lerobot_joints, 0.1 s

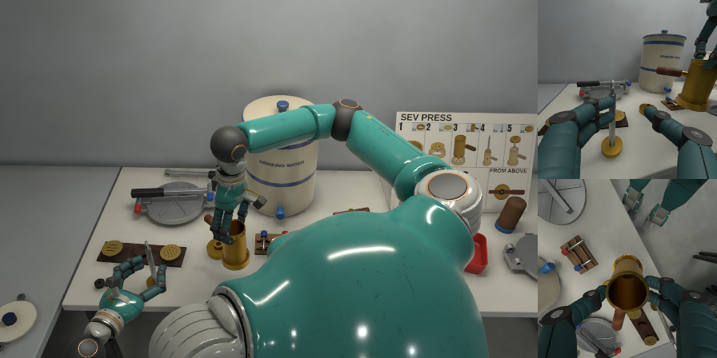R joints 96 30 -65 108 90 -98 -24, 357 29 200, 1 0 -100, -52 85 -1, 47, tips 0 -33 145, 12 30 146, -12 31 147. L joints -6 24 13 121 -84 51 -153, 404 224 131, 68 -72 -10, -73 -69 2, 40, tips 0 31 145, 12 -26 146, -12 -26 146. Torso joints 469. Base. Camera -262 311 906, 66 -40 -64, -51 -86 1
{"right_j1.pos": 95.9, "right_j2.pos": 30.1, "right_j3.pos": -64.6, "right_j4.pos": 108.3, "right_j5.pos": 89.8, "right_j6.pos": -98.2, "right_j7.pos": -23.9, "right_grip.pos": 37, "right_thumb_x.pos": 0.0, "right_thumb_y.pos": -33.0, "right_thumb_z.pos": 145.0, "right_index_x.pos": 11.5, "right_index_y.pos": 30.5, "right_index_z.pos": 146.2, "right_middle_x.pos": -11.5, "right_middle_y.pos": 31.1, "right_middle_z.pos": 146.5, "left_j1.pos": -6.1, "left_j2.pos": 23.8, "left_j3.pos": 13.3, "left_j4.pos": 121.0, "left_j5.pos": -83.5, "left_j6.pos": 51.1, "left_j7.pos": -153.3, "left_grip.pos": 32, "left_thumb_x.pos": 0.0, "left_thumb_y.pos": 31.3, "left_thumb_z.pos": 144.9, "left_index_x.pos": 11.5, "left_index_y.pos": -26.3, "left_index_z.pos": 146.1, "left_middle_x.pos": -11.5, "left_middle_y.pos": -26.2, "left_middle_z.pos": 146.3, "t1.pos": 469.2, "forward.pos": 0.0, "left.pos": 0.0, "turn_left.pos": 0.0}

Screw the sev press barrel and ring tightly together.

{"right_j1.pos": 95.0, "right_j2.pos": 30.0, "right_j3.pos": -65.0, "right_j4.pos": 108.5, "right_j5.pos": 88.8, "right_j6.pos": -97.7, "right_j7.pos": -49.9, "right_grip.pos": 25, "right_thumb_x.pos": 0.0, "right_thumb_y.pos": -0.8, "right_thumb_z.pos": 133.9, "right_index_x.pos": 11.5, "right_index_y.pos": 3.7, "right_index_z.pos": 137.3, "right_middle_x.pos": -11.5, "right_middle_y.pos": 2.3, "right_middle_z.pos": 136.6, "left_j1.pos": -6.5, "left_j2.pos": 23.3, "left_j3.pos": 14.1, "left_j4.pos": 122.5, "left_j5.pos": -87.8, "left_j6.pos": 47.4, "left_j7.pos": -150.4, "left_grip.pos": 20, "left_thumb_x.pos": 0.0, "left_thumb_y.pos": 17.3, "left_thumb_z.pos": 141.9, "left_index_x.pos": 11.5, "left_index_y.pos": -17.3, "left_index_z.pos": 144.1, "left_middle_x.pos": -11.5, "left_middle_y.pos": -17.2, "left_middle_z.pos": 144.3, "t1.pos": 469.5, "forward.pos": -0.1, "left.pos": 0.1, "turn_left.pos": 0.0}
